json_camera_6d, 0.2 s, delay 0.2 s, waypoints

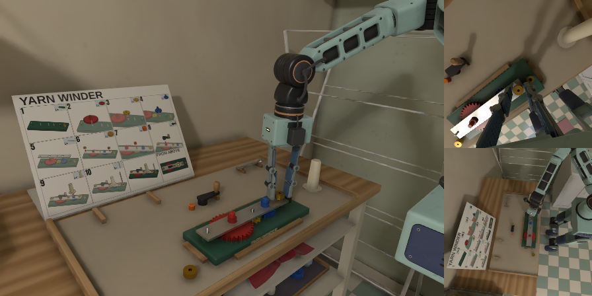R 139 98 747, -4 94 34, 95 -7 32, 33. Base. Camera 416, 4 -94 -34
{"arm": {"position": [0.139, 0.098, 0.747], "rotation": [-0.322, -0.339, 0.884, 0.946, -0.073, 0.316], "gripper": 0.033}, "base": [0.000, 0.000, 0.000]}

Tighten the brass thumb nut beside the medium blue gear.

{"arm": {"position": [0.139, 0.099, 0.748], "rotation": [-0.962, -0.128, 0.241, 0.271, -0.323, 0.907], "gripper": 0.033}, "base": [0.000, 0.000, 0.000]}
